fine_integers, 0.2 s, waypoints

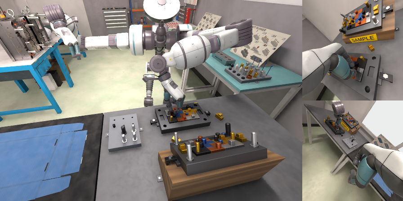R 481 -515 247, 1 0 -100, 82 57 0, 10, tips 24 37 133, 26 80 136, 9 54 93. L 743 46 67, 5 3 -100, -60 -80 -5, 0, tips 22 -44 153, 24 -75 154, 8 -54 81. Base. Camera 1270 -65 573, -77 -1 -64, 0 100 -1
48110,-51543,24675,14529,27775,0,976,2363,3680,13314,2587,7982,13580,865,5410,9291,74284,4593,6706,-29407,9790,-594,0,2160,-4414,15272,2387,-7456,15414,815,-5398,8125,0,0,0

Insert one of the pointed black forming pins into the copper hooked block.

48128,-51568,24752,14529,27775,-3,882,2372,3718,13313,2585,7888,13569,872,5376,9146,74282,4611,6711,-29409,9788,-600,0,2213,-4410,15177,2406,-7363,15400,798,-5399,8084,33,35,5
